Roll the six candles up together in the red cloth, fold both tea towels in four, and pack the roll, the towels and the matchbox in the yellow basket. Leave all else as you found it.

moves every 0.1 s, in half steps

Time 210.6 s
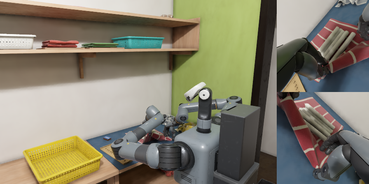C512 R557659600500600500435500576050t517513623i527580625m506580624r484581621e660588571 L518645586500600500533500406000t517463624i524448625m506450626r487452621e479625489

R496500498500498500500t500505500i500495500m500495500r500495500
R493500496t500511500i499489500m500490500r501490500
R490500497500496500500t500512500i499488500m500488500r501488500
R487498499500496500500t500511500i499487500m500489500r501488500
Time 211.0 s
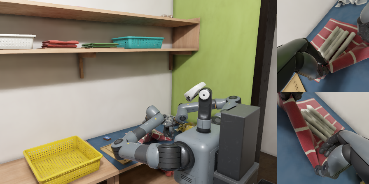C512 R556659600500600500434500575029t517523623i525568625m506569624r485570621e659588572 L518645586500600500533500406000t517463624i524448625m506450626r487452621e479626489

R486496501500496500500t500509500i499494500m500490500r501490500
R486494504500496500500t500508500i499495499m500495500r500495500
R489494508t500502500m500496500r500497500
R491494509500498500500t500501500i500499500m500501500r500498500
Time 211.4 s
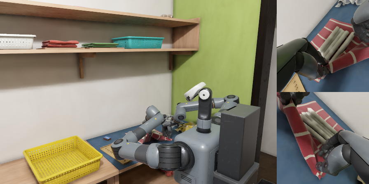C512 R553658601500600500432500573015t517531624i525562624m506562624r486563621e656587574 L518645586500600500533500406000t517463624i524448625m506450626r487452621e479626489

R493494508t500502499i500497500m500499500r501494500
R497496505t500501500i500499500r500499500
R498498504t500503500r500497500
Rt501507498i500497499m500498499r500503500
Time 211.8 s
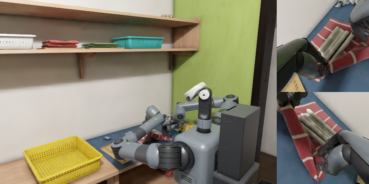C512 R552657602500600500432500573011t517533623i525561624m506561624r486559621e655587574 L518645586500600500533500406000t517463624i524448625m506450626r487452621e479626489

Rt500501500i500499500m500499500r500502500
Rt500498501i500501501
R500498500i500502501
R497494505500498500500 L498496504
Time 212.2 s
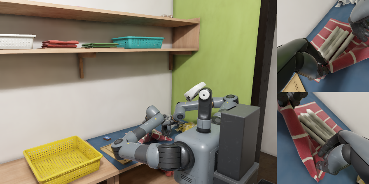C512 R552657602500600500431500573012t517533624i525561625m506561624r486561621e655587574 L518645586500600500533500406000t517463624i524448625m506450626r487452621e479626489

R492488510 L492494510
R487482516 L490490515498500499500
R486478522498498499500 L485488519
R484478525 L484490521497500496500
